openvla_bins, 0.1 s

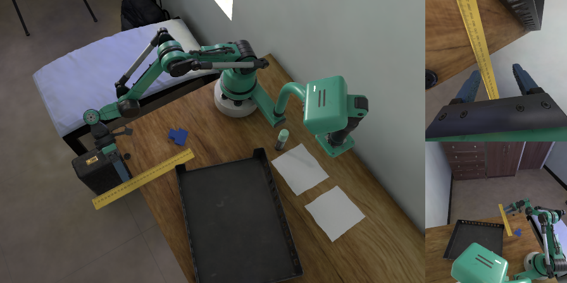R -244 93 948, 43 89 18, 28 6 -96, 55. Camera 938, 0 -43 -91

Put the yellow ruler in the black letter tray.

129 131 133 128 128 128 186
